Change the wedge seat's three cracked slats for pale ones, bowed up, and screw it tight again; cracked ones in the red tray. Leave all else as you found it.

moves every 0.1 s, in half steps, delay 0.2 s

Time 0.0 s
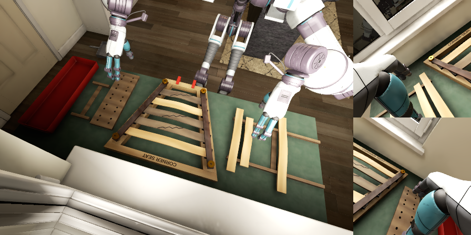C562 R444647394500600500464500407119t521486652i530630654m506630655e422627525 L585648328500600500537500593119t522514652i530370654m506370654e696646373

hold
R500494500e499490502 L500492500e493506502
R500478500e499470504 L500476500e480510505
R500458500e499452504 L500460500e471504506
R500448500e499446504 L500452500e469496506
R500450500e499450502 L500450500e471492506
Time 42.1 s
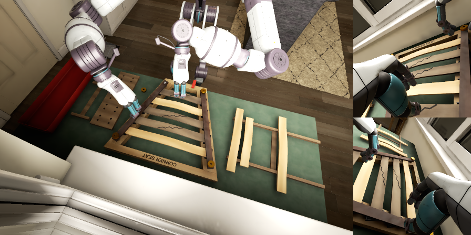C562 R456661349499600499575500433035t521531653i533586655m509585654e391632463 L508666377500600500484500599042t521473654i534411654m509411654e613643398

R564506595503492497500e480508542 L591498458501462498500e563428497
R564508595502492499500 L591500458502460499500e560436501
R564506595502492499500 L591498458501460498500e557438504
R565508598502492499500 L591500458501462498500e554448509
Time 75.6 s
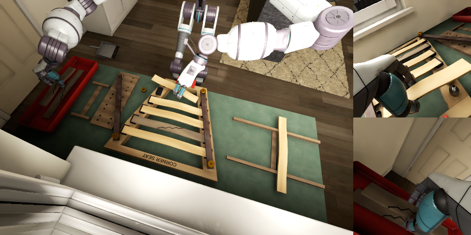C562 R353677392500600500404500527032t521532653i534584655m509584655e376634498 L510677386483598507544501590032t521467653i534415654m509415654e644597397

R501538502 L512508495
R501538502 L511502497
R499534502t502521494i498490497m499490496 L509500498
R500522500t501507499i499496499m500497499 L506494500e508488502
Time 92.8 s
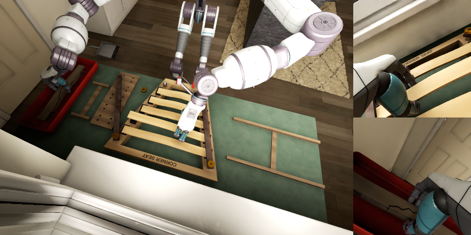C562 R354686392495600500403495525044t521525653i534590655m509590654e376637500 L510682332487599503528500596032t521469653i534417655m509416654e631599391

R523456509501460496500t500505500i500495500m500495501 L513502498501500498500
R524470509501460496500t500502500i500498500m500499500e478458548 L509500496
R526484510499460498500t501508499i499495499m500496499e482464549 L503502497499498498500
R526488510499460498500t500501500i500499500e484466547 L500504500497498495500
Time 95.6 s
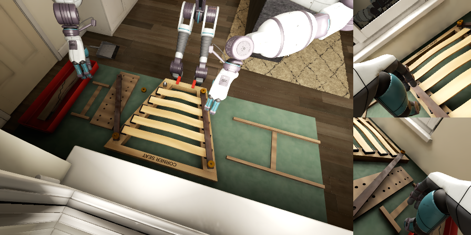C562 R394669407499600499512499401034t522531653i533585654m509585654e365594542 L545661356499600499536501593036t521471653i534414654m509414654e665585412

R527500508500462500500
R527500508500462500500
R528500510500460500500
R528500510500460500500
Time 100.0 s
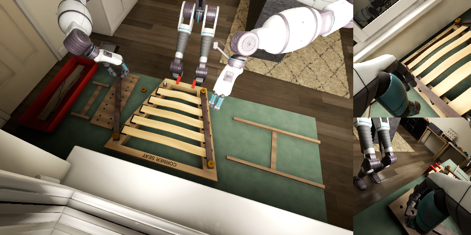C562 R426683417500600499599500512020t522537653i533578654m508578654e370626517 L548660359500600500537500593036t521471653i534414654m509414654e668585414

R579480500506524500500
R594486498504528499500e504508485
R604492493502532499500
R608494485502534499500
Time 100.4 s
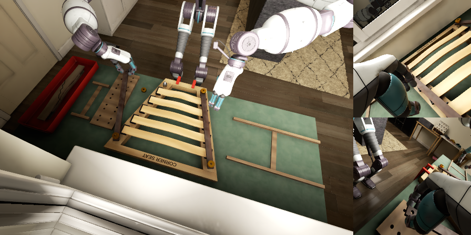C562 R439678418500600505600501498020t522537653i533578654m508578654e370627514 L548660359500600500537500593036t521471653i534414654m509414654e668585414

R610496478501534498500
R610498471499534498500
R607500466499536498500
R603502461498534499500
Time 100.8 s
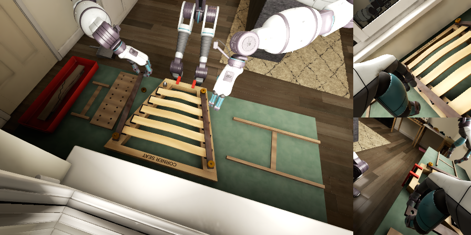C562 R461677415501600507597501475020t522537653i533578654m508578654e373632508 L548660359500600500537500593036t521471653i534414654m509414654e668585414

R596500457498532499500
R586500456498530499500e539538438
R564500464499524498500e530526453
R543500475498516499500
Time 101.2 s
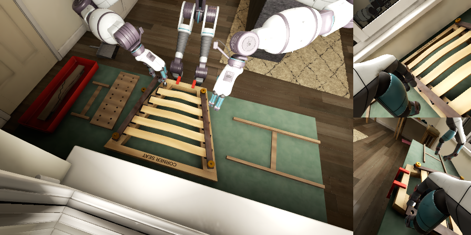C562 R482677406502600506588501453020t522537653i533578654m508578654e380642495 L548660359500600500537500593036t521471653i534414654m509414654e668585414

R520504489
R507504498
R499506502498500499500
hold
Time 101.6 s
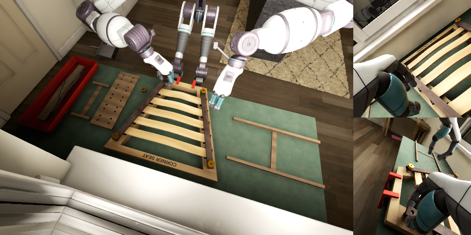C562 R490677402502600506583501445020t522537653i533578654m508578654e385646487 L548660358500600500537500593036t521471653i534414654m509414654e668585414

hold
hold
R500500500
R502500501
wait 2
Rt502526491
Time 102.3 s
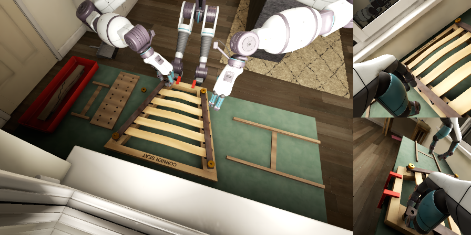C562 R490678402503600505583500445020t522537653i533578654m508578654e385647488 L548660359500600500537500593036t521471653i534414654m509414654e668585414

R500504500498500501500
R500510500
R499516502495500503500
R499518502495500503500
R501518502495500503500
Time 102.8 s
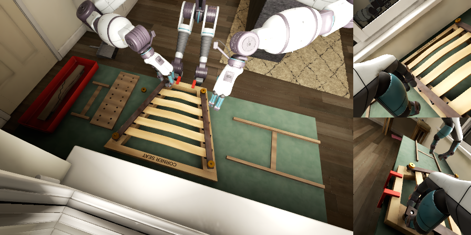C562 R490679402502600503583500445020t521537653i533578654m508578654e385647488 L548660359500600500537500593036t521471653i534414654m509414654e668585414

R502514501
R500510500498500501500
hold
hold
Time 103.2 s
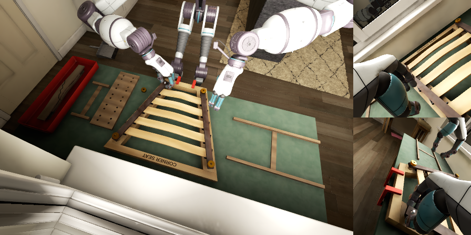C562 R490682402500600500583500445020t521538653i533578654m508578654e385648490 L548660359500600500537500593036t521471653i534414654m509414654e668585415

Rt501519494i499490497m500490496
R500502500t500507499i500497499m500496499
Rt500499500i500501500m500501500
hold
Ri500501500m500501500
R500496500t500500499i500501500m500501500
R500474500t500498500i500503500m500503500
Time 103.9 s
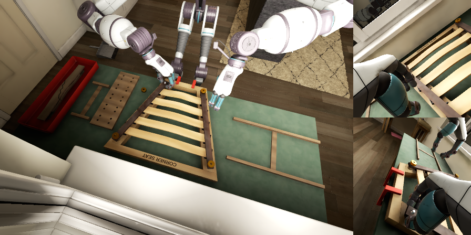C562 R490682402500600500583500445024t521535653i533579655m509579655e385648490 L548660359500600500537500593036t521471653i534414654m509414654e668585414

R499446498
R491422487500502500500t500495500i500505500m500505500
R481414472t500492500i500507500m500507500
R464438446502504501500i500508500m500508500
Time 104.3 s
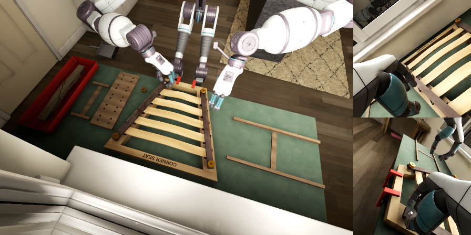C562 R490677402500600500584500445027t521534653i533582655m509582655e385647488 L548660359500600500537500593036t521471653i534414654m509414654e668585414

R449470423502506501500t500495501 L496502501
R441492410500508500500 L474502509500502500500
R437496407498508499500 L448502522500504500500
R435498408500508500500 L421504536500504500500e443494452
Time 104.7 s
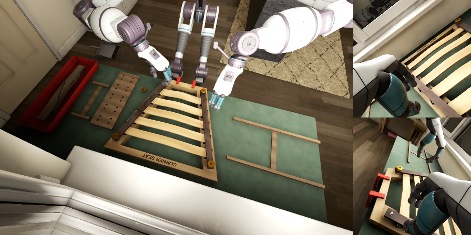C562 R483664392500600500582501443043t521526653i533590655m509590655e385642482 L548660359500600500537500593036t521471653i534414654m509414654e668585414

R435500408500508500500e509488467 L406506544500504500500
R437500407498508501500e512486464 L397504545500506500500
R437500407498506501500 L397504547500506500500
R439498409498506501500 L397506547500506500500
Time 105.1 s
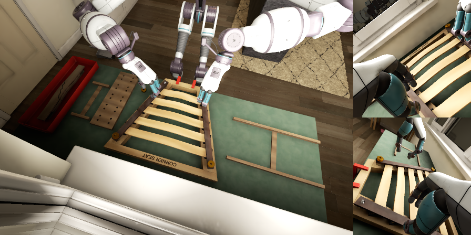C562 R471664373500600501579500438045t521525654i533591655m509591655e387640476 L534661365500600500539500592036t521471653i534414654m509414654e658584406

R439498409498508501500 L399508548500506500500e400508448
R439498409498508501500 L397506545500506500500e399504452
R437500409499508502500 L397502545500506500500e396504457
R437500409499508502500 L397504547500506500500e395504461
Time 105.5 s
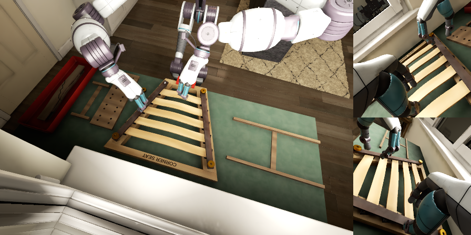C562 R458664354500600501576500435045t521525654i533591655m509591655e391638467 L513662375500600500543500590036t521471653i534414654m509414654e639585394

R439500408498508501500 L397506547500506500500e391508467
R442506413498508501500 L397508547500508500500e389508472
R446514420497506503500 L397504545499506502500e392508479
R464534446497504503500 L399504548499506502500e394512484
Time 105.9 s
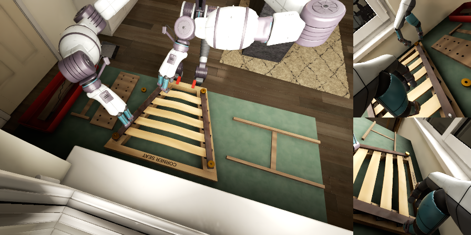C562 R445664335501600501572500431045t521525654i533591655m509591655e397635456 L492663385500600500547500588036t521471653i534414654m509414654e616586386

R481542472 L401508547499506502500e393514490
R493534494 L411526543500506500500e404522493
R498512499 L424548534500504500500e415534498
L452570522e446546501
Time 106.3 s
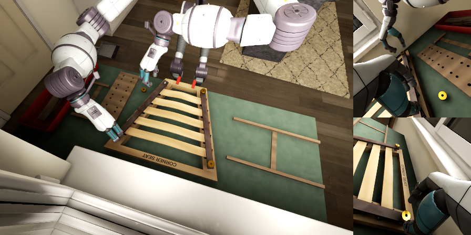C562 R437669324500600501570500429045t521525654i533591655m509591655e403633449 L471664394500600500551500586036t521471653i534414654m509414654e594588383

L478582510499502502500e474554503
L498580501e495550503
L502564499e501540502
L502538501e499524502
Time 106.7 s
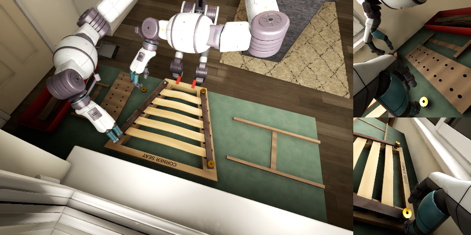C562 R437671323500600500570500429045t521525654i533591655m509591655e403634449 L459677400501600500552499585036t521470653i534414654m509414654e580597383

hold
hold
hold
L501514498
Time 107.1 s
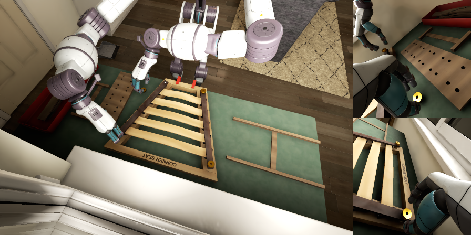C562 R437671323500600500570500429045t521525654i533591655m509591655e403634449 L460686400500600500553500585036t521470653i534414654m509414654e580602383

L501528498
L501536498
L501532498t500499500m500501500
L501522498t500496500i500504500m500504500e499512502
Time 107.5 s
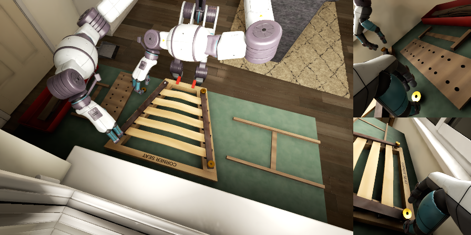C562 R437671323500600500570500429045t521525654i533591655m509591655e403634449 L460688400500600500553500585036t521470653i534414654m509414654e580604384

L500512500e498502501
Lt500496500i500504500m500504500e498496499
Lt500496500i500504500m500504500
Li500504500m500504500
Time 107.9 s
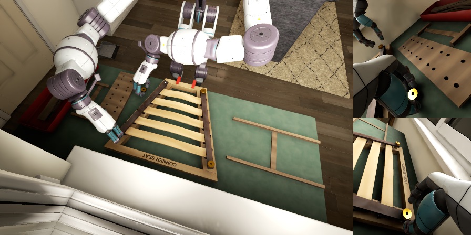C562 R437671323500600500570500429045t521525654i533591655m509591655e403634449 L460693399500600500553500585030t521468653i534417654m509417654e580607384

Lt500497500i500504500m500504500
Lt500501500i500499500m500504500
Lm500501500
Lt501490498i499505499m500503499
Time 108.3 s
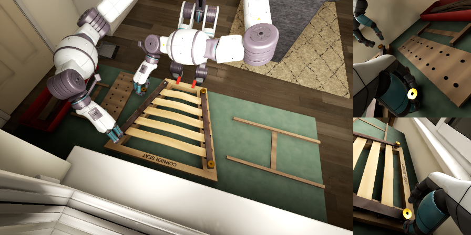C562 R437671323500600500570500429045t521525654i533591655m509591655e403634449 L460693399500600500553500585023t521465653i534421655m509421654e579607384

Lt502480495i499510498m499506497
L500494500t501487497i499507499m500504498
L500486500t501486496i499507498m500506497
L500466500t501484495i499509497m500507497
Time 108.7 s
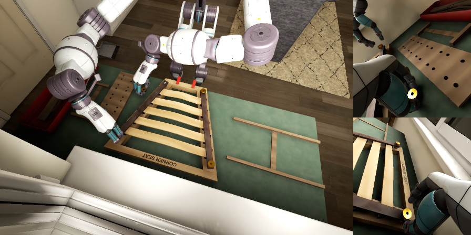C562 R437671323500600500570500429045t521525654i533591655m509591655e403634449 L460693399500600500553500585021t522463653i534421655m509423654e579607384

L502450501t501482495i499510497m499508497e503468497
L502436501t502481495m499509497e506458495
L506434500500498500500t502478493i498511496m499510496e507456496
L520438502500494500500t503476492i498512496m499511495e518464497
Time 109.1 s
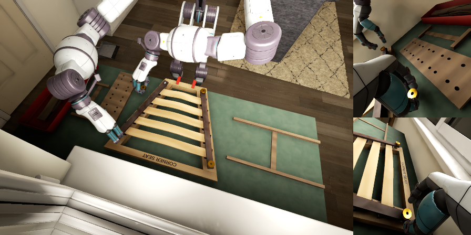C562 R437671323500600500570500429045t521525654i533591655m509591655e403634449 L460687399500600500553500585020t521462653i534422654m509422654e580603383

L539448503500488500500t503475492i498513496m499512495e528470498
L554470507500484500500t503475491e538484498
L564486508500482500500e539494501
L569498507501480498500e544500500
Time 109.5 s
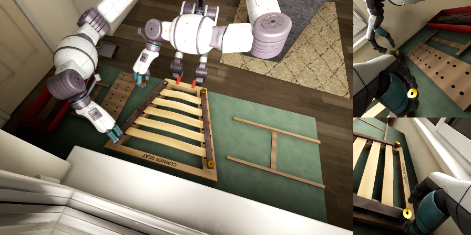C562 R437671323500600500570500429045t521525654i533591655m509591655e403634449 L464675400500600500549500587019t521462653i534422654m508423654e584596383

L569500507501480498500e541502501
L569500507501480498500e543502502
L567502507501480498500e541504503
L554506507501484498500e532506503
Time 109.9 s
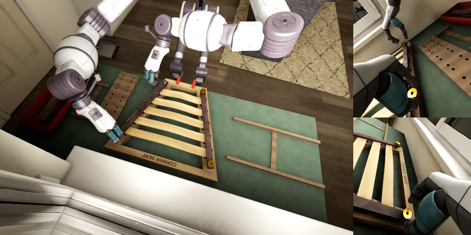C562 R437671323500600500570500429045t521525654i533591655m509591655e403634449 L477673401499600500537500593019t521461652i534422655m508423654e593595383

L536510504501490498500e522506502
L518508501e510504501
L506504502500498500500e502502501
hold
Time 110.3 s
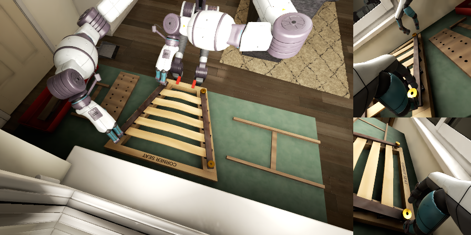C562 R437670323500600500570500429045t521525654i533591655m509591655e403634449 L489674402500600500526500597019t521461652i534422655m508423654e600596384

Lt503476492i497514495m500512495
R500502500 L500502500501500498500
R502510499 L499504502
R503518497 L499508502
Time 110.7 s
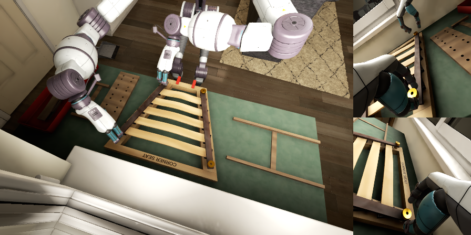C562 R437671323500600500570500429045t521525654i533591655m509591655e403634449 L489674402499600500525500597019t521461652i534422655m508423654e601597384

R503522497 L501508502
R503522497 L502506501
R505522497 L500506500
R505520497 L500508500
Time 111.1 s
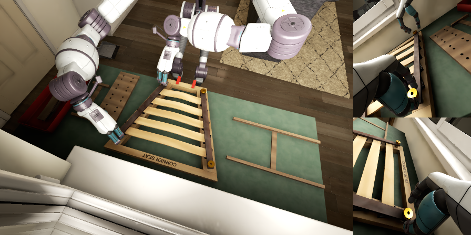C562 R437673323500600500570500429045t521525654i533591655m509591655e403635449 L489676403500600500525500597019t521462653i534422654m508423654e600597384

R502514499 L500508500
L500506500500508500500
L500504500500542500500e544478504
L502502501500574500500
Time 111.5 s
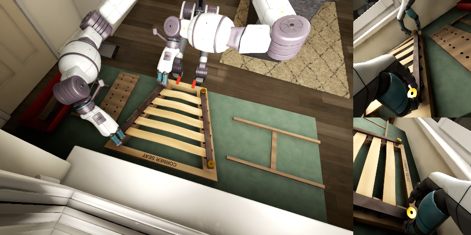C562 R438677322500600500570500429045t521525654i533591655m509591655e405637449 L489677403500600500525500597019t521462653i534422654m509423654e600599384

L502500501502562501500
hold
L500500500502506501500
L500496500
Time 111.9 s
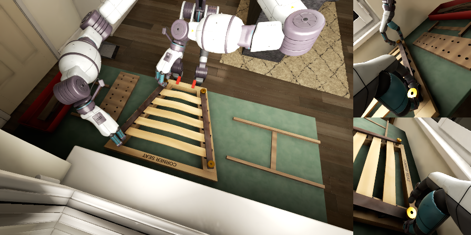C562 R438677322500600500570500429045t521525654i533591655m509591655e405637449 L490677403501600500558500582019t522462653i534421654m508423654e610594385

L500494500e498488499
L500492500
hold
hold
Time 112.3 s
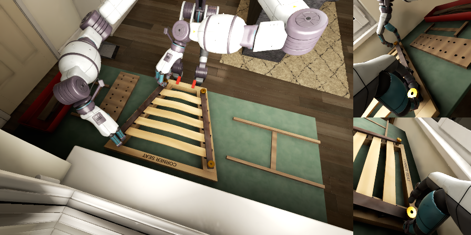C562 R438678322500600500570500429045t521525654i533591655m509591655e405637449 L490677403500600500560500580019t522462653i534421654m508423654e612593385

hold
hold
R509500492 L498496499t501482495i498511497m500508497
R517498486 Lt500494498i499504499m500503499
R527498493 L498496499t501500500i500499500m500499500
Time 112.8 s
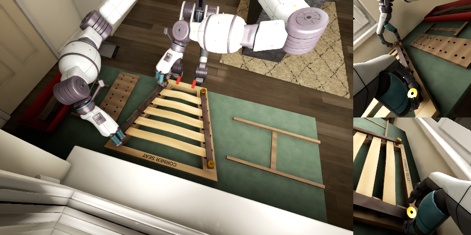C562 R438677322500600500570500429045t521525654i533591655m509591655e405637449 L490677403500600500560499580019t522462653i534421654m508423654e612593385

R530500503 L498496499500498500500t500500499
R534502504 L495496496500484500500i500499500m500499500
R537500494t502505499 L494498492500470500500t500499500i500498500m500499500
R532502482t502507499 L494500484500462500500t501501500i500496500m500497500
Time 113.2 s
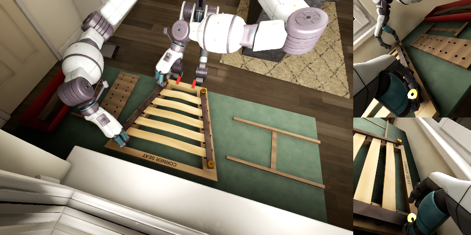C562 R443677321499600500570500429050t520520654i533591655m509591655e406637447 L489676403500600500559500581023t522465653i533421654m509422654e611593385

R525502472t501509499 L496502478500464500500t501504500i500493500m500492500e462510495
R512502466t498510499 L501502473498476499500t502506499i500490500m500489500
R502502465t497507499 L509502469498490499500t502503499
R487502467500500500500t494506499 L511502468i500496500
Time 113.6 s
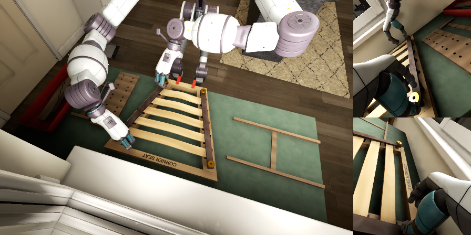C562 R449677318500600500570500429047t526524654i533591655m509591655e410637444 L489676400500600501537499593039t521475654i533415654m509417654e605595384

R477502472t494502499e512480479 L509504467t499494499m500498500
R470502483t496499499 L499502468t499490499
R466502494t499496500 L488502469t501487499
R467502505t499495501 L478502477t504486499
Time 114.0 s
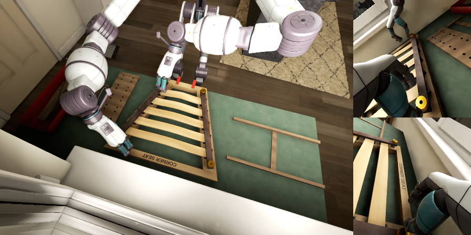C562 R446677312500600500570500429039t521531652i533591655m509591655e414635439 L490676394500600501536500593054t520485653i533409654m509410654e607595384

R468502516t500494501 L470502487t507487499
R476502526t501492502 L469502499t509491500e468498495
R486502533t502492502 L470502510t508497501
R500500535t503492501 L476500518t505501501
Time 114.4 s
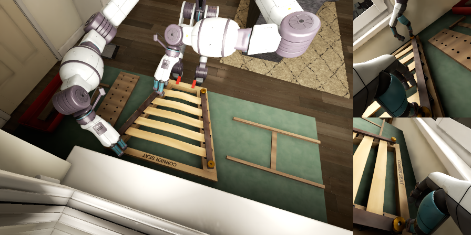C562 R440677313500600500570500429040t518530652i533591655m509591655e412633440 L486676390500600500536500593039t519469651i533409654m509409654e606595384

R513500535t505495501 L485500523t501504501
R524500526t504498500 L495500526t498506501
R529500517t503501500 L503502526t496507501
R532502505 L514502525t495509501
